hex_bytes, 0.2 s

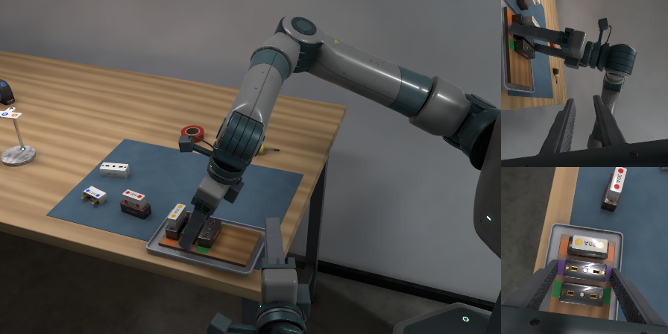R -113 728 828, -37 92 12, 33 1 94, 87. L 36 591 655, -2 0 100, 0 -100 0, 31. Camera 761, 0 57 82, 100 0 0

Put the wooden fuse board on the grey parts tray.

814803793800800800528800800800800800800C29
